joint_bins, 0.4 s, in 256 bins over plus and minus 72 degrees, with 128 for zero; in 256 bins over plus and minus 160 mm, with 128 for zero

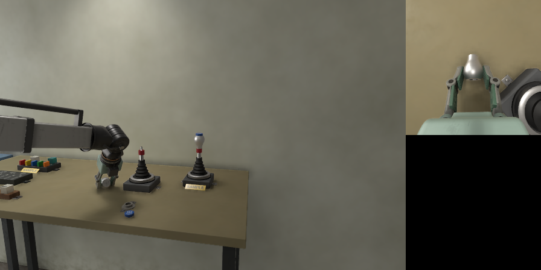R joints 12 79 136 136 35 -70 -81, 818 -43 24, 29 48 -83, 86 -52 0, 40. Torso joints 656. Camera 108 -690 368, 92 34 -18, 35 -94 1

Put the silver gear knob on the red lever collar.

124 137 130 130 109 116 137 79 128
